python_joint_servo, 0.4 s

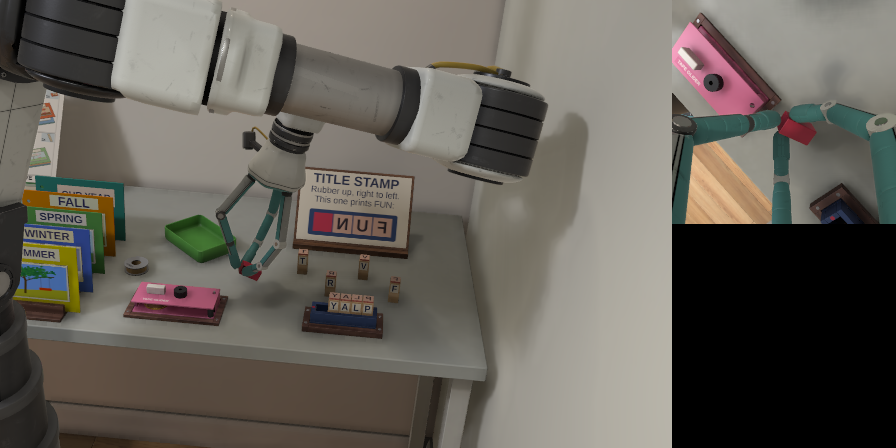R joints 76 50 -94 108 -90 74 -78, 384 -98 742, -22 20 -95, 67 -68 -30, 12, tips 0 -10 197, 13 5 199, -12 4 199. Torso joints 293. Base. Camera -390 -746 1358, 75 47 -47, 56 -82 7
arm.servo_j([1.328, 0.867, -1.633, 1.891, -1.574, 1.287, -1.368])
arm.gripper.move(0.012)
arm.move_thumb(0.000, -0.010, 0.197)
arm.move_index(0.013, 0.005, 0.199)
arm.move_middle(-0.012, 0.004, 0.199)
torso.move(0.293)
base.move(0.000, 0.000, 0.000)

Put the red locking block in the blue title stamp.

arm.servo_j([1.154, 1.016, -1.571, 1.674, -1.148, 1.330, -1.881])
arm.gripper.move(0.000)
arm.move_thumb(0.000, -0.011, 0.197)
arm.move_index(0.007, 0.004, 0.197)
arm.move_middle(-0.006, 0.003, 0.197)
